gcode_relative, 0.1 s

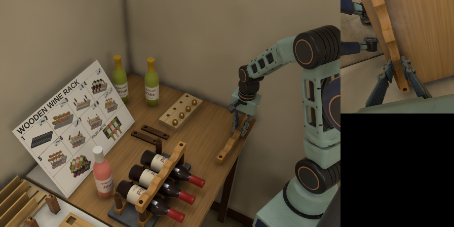R 394 -108 36, 0 0 -100, 96 28 0, 24. Base. Camera -145 724 1070, 53 -47 -71, -65 -76 0

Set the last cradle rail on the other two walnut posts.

G91 G1 X0.0 Y0.0 Z0.0 A0.0 B0.0 C0.0 S13.6
